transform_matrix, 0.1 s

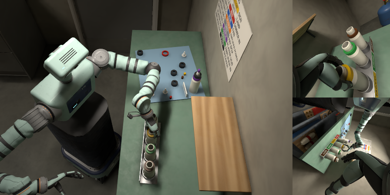R 406 -378 247, 84 9 -53, -10 99 0, 81, tips 13 -10 103, 18 89 104, 3 90 105. L 535 57 157, 0 0 -100, -96 28 0, 44, tips 13 -10 104, 20 -66 105, 5 -67 105. Base. Camera 792 -420 1306, -29 47 -83, 85 53 0
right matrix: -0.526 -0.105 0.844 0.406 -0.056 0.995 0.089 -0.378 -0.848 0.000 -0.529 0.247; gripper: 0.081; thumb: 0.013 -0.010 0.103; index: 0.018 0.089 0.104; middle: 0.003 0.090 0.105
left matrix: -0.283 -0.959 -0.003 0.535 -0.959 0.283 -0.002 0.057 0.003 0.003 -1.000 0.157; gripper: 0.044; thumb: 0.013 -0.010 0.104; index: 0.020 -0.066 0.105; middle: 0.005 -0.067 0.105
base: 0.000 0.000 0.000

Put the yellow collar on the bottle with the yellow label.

right matrix: -0.526 -0.105 0.844 0.406 -0.056 0.995 0.088 -0.378 -0.848 -0.001 -0.529 0.247
left matrix: -0.283 -0.959 -0.003 0.535 -0.959 0.283 -0.003 0.057 0.003 0.002 -1.000 0.154; gripper: 0.030; thumb: 0.014 -0.027 0.102; index: 0.019 -0.058 0.104; middle: 0.005 -0.058 0.103
